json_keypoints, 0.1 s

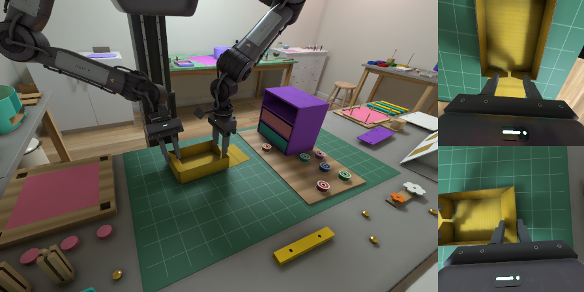R 346 -78 46, 50 5 -86, 2 -100 -4, 27. L 367 92 56, 0 -1 -100, -100 0 0, 53. Base. Camera 871 -225 455, -70 44 -56, 50 87 5
{"right": {"points": [285.6, -83.0, 150.1, 345.2, -54.3, 47.3, 346.1, -100.8, 45.4]}, "left": {"points": [367.4, 92.6, 175.5, 330.7, 91.7, 55.6, 403.8, 91.3, 55.5]}, "base": [0.0, 0.0, 0.000]}

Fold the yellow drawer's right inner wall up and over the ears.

{"right": {"points": [286.0, -83.8, 142.2, 345.2, -70.7, 37.8, 345.3, -97.3, 37.9]}, "left": {"points": [366.2, 94.0, 168.3, 330.0, 93.4, 48.1, 403.9, 93.2, 48.5]}, "base": [0.0, -0.1, 0.000]}
